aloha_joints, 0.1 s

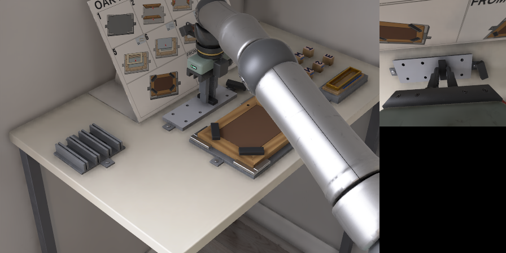R joints 17 71 -30 39 30 73 -37, 693 -324 876, 3 0 -100, 1 -100 0, 17. Torso joints 521. Camera -93 570 1665, 55 -58 -60, -72 -69 0
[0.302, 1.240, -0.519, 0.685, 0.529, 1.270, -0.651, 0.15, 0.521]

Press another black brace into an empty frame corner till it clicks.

[0.298, 1.202, -0.524, 0.712, 0.523, 1.284, -0.642, 0.00, 0.522]
